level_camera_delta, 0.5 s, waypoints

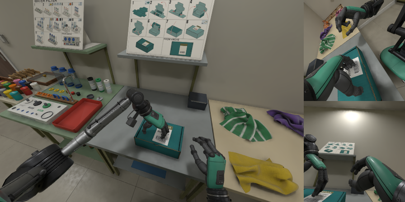R 166 402 223, -28 24 93, 36 -87 33, 20, tips 15 29 124, 24 64 125, 6 64 125, -10 40 66, -21 39 60. L 7 458 306, -14 99 3, -98 -14 16, 70, tips 15 -4 124, 21 -89 125, 3 -90 126, -12 -90 122, -28 -91 109. Base. Head 4 38. Camera 559, 0 64 77, 100 0 0

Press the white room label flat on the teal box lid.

R500500500500500500499t500500500i500500500m500500500r500500499l501500500 L496511489500500500500t500499500i500500500m500501500r500500500l501500500
